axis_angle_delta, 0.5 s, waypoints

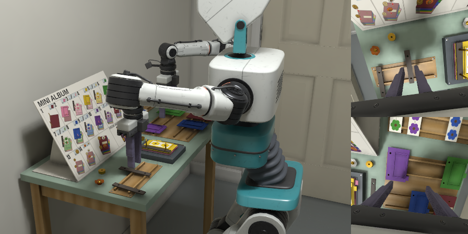R 412 -261 69, 1 0 -100, -8 -100 0, 100. L 379 169 39, 0 0 -100, -12 -99 0, 30. Base. Camera -188 1409 728, 30 -88 -36, -95 -32 0

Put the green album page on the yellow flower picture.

right position: 3.9 -16.6 -2.0; rotation: -0.93 0.37 -0.03 0.6
left position: 0.0 0.0 0.0
base: 0.0 0.0 0.0
